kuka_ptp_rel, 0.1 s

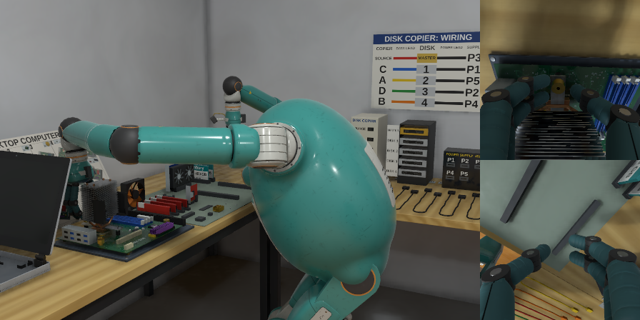R joints 7 86 52 135 -70 116 -63, 286 -386 150, 0 -1 -100, 37 -93 1, 22, tips 0 -20 145, 12 19 146, -12 19 146. L joints 112 49 -74 67 -84 96 -66, 608 162 64, -10 2 -99, -33 -94 1, 25, tips 0 21 145, 12 -20 146, -12 -21 146. Torso joints 378. Base. Camera -87 1540 500, 17 -97 -19, -98 -18 -1

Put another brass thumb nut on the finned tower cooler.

R: GRIP(21.7)
L: PTP_REL {A1 0.70, A2 0.12, A3 0.23, A4 -0.16, A5 0.32, A6 0.79, A7 -0.02}
L: GRIP(24.7)
